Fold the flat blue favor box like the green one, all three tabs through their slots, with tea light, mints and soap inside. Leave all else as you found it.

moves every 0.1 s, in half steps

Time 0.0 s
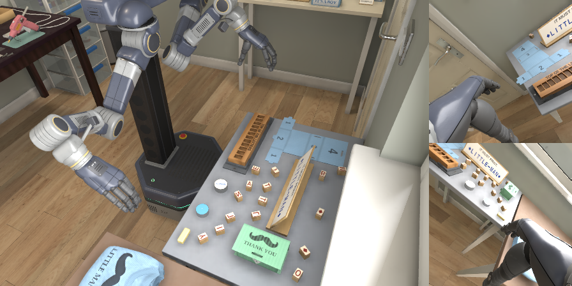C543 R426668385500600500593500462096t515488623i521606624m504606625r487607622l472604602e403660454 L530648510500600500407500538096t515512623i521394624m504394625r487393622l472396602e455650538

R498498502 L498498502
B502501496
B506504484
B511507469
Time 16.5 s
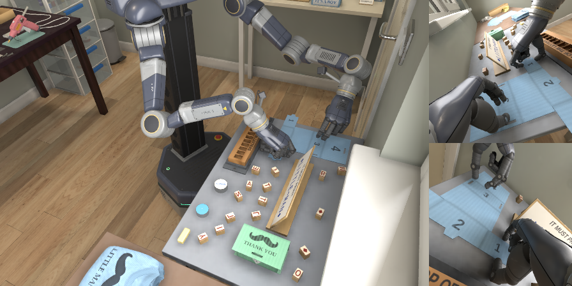C543 R543694441500600500591500458023t516521607i516574607m506544565r491541558l479541552e445667458 L583685457474597502534507594022t515472624i524435625m506435625r490460566l478461559e573655546

R520498514t500502500i500498500m500500501l500499500
R507498505t500499500i500501500m500500502r500499501l500499501
Rt499498500i499502500
Rt499496500i500504500
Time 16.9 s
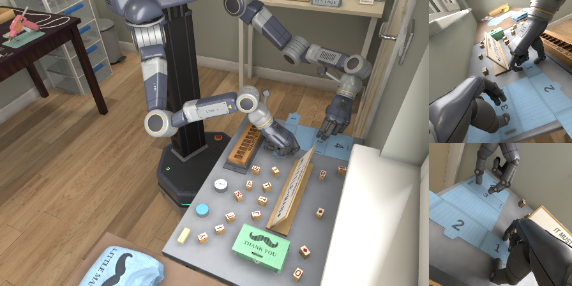C543 R545694443500600500591500459024t516520607i516575607m506544566r491540558l478540553e447667457 L583685457474597502534507594022t515472624i524435625m506435625r490460566l478461559e573655546

Rt500495501m500500503r500500502l500500502
Rt500497500i500502500m500500505l500500504
Rm500500506r499501504
R498496502r499500504l501499504
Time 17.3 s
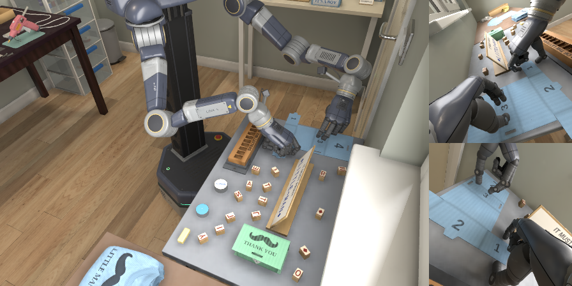C543 R545694443500600500591500459030t516516607i516578607m506543570r491540560l478540556e447667457 L583685457474597502534507594022t515472624i524435625m506435625r490460566l478461559e573655546

R498482504m500500503r500501503
R501468508r500500502l500500502
R508472523498500498500r500500502l500500501
R516488543498500496500
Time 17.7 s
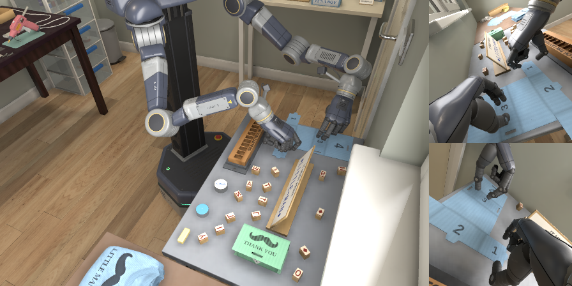C543 R546689444500600500591500459030t516516607i516578607m506543574r490540564l479539559e449665457 L583685457474597502534507594022t515472624i524435625m506435625r490460566l478461559e573655546

R521498552497500494500e515504507
R521502552
R519502548498500496500
R514502541
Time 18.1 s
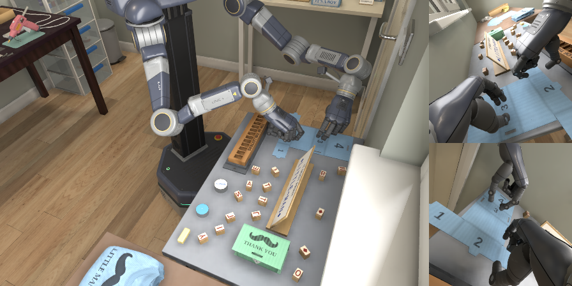C543 R551689456504600498591496459030t516516607i516578607m506543574r490540566l479539560e452667459 L583685457474597502534507594022t515472624i524435625m506435625r490460566l478461559e573655546

R508500523500500498500
hold
R498500502
hold
hold
